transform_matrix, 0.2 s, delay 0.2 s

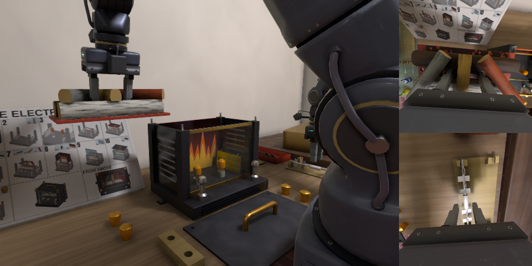R 375 -362 67, 0 0 -100, 0 -100 0, 32. L 544 312 279, 20 0 -98, -1 -100 0, 59. Base. Camera -1 492 311, 77 -62 -18, -63 -78 -1
right matrix: 1.000 -0.004 0.001 0.375 -0.004 -1.000 -0.004 -0.362 0.001 0.004 -1.000 0.067; gripper: 0.032
left matrix: 0.979 -0.006 0.203 0.544 -0.006 -1.000 -0.003 0.312 0.203 0.002 -0.979 0.279; gripper: 0.059
base: 0.000 0.000 0.000

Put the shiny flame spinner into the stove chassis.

right matrix: 1.000 -0.008 0.000 0.374 -0.008 -1.000 -0.001 -0.363 0.000 0.001 -1.000 0.033
left matrix: 0.979 -0.006 0.204 0.544 -0.005 -1.000 -0.004 0.312 0.204 0.003 -0.979 0.281; gripper: 0.049
